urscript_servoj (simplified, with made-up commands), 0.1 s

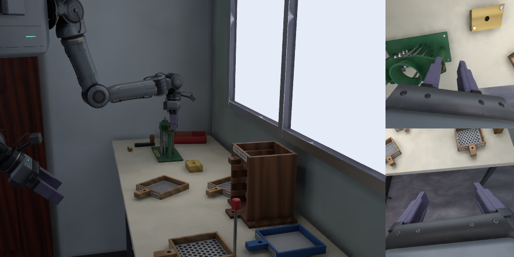R joints 22 45 -46 94 -38 -8 -141, 503 -147 990, 39 63 -67, 85 -52 0, 94. L joints 3 11 67 89 6 -101 139, 199 677 973, 0 0 -100, 55 -84 0, 34. Torso joints 630. Base. Camera 1436 -738 1408, -61 76 -23, 78 62 0
right: servoj([0.3833, 0.7941, -0.8031, 1.6425, -0.6655, -0.1465, -2.4608])
right: rq_move(0)
left: servoj([0.0572, 0.1933, 1.1764, 1.5542, 0.1056, -1.7543, 2.4314])
left: rq_move(162)
set_torso([0.630])
set_base([0.000, 0.000, 0.0000])

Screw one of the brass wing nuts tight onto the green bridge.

right: servoj([0.3823, 0.7949, -0.8029, 1.6434, -0.6653, -0.1463, -2.4606])
left: servoj([0.0362, 0.1435, 1.1752, 1.6210, 0.1142, -1.7684, 2.4280])
left: rq_move(163)
set_base([0.000, 0.000, -0.0002])
